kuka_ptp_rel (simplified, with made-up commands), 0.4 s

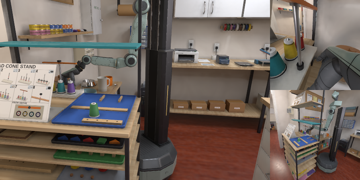R joints 26 6 92 12 -53 28, 642 -185 878, 36 35 -86, 69 -73 0, 81, tips 19 -12 148, 20 123 149, 7 53 93, -13 48 80. Torso joints 741. Base. Camera 1096 1293 1327, -57 -76 -31, -80 60 0

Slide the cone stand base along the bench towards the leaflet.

PTP_REL {A1 -0.40, A2 0.11, A3 -0.15, A4 -0.34, A5 0.12, A6 0.47}
GRIP(82.1)
SET_middle({middle_x 0.9, middle_y -0.2, middle_z -1.0})
